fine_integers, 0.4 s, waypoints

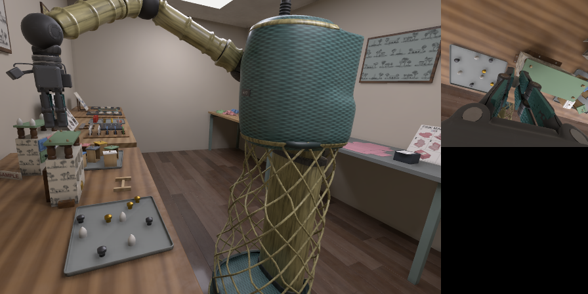R 840 10 277, -3 -1 -100, 2 -100 1, 13. Base. Camera 719 800 394, -45 -86 -25, -89 45 6
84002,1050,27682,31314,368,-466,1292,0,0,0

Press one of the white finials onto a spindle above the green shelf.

87019,-2845,26596,31367,-472,-43,34,2,0,-4
